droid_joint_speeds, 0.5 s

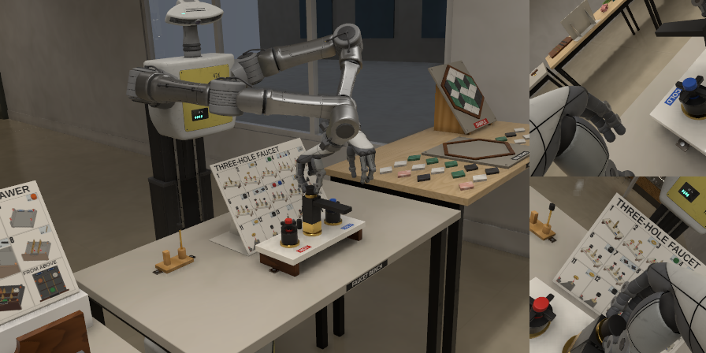R joints 90 14 -83 44 121 -110 -136, 661 -37 203, 0 -1 -100, -100 -9 0, 20, tips 16 32 134, 27 67 135, 6 68 135, -11 44 66. L joints 96 64 -127 117 25 -34 101, 640 215 172, 0 -1 -100, -97 26 0, 46, tips 14 -20 134, 26 -82 136, 7 -82 135, -11 -44 71. Torso joints 806. Base. Camera 1693 -1121 717, -72 63 -30, 67 74 -6

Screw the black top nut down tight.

[-0.06, 0.67, -0.09, 0.89, 0.39, 1.34, 1.80, 0.96, 0.002, 0.021, -0.016, -0.001, -0.010, -0.004, -0.001, -0.010, -0.005, 0.000, 0.003, -0.008, -0.02, 0.00, 0.01, -0.01, -0.01, 0.00, 0.00, 0.55, 0.000, 0.000, 0.000, 0.000, 0.000, 0.000, 0.000, 0.000, 0.000, 0.000, 0.000, 0.000, 0.004, 0.000, 0.000, 0.000]
